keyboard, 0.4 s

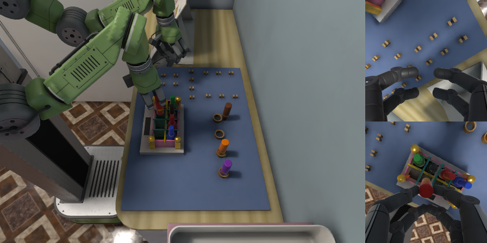R -78 532 431, 12 99 6, 48 0 -88, 18, tips 18 -17 146, 18 17 146, -18 6 146, -18 -4 146. L -22 571 676, 14 99 0, -76 11 64, 21, tips 18 18 130, 18 -19 131, -18 -19 131, -18 19 131. Base. Camera 1570, 2 83 55, 100 -2 0

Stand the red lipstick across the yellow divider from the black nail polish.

R> f2 x15
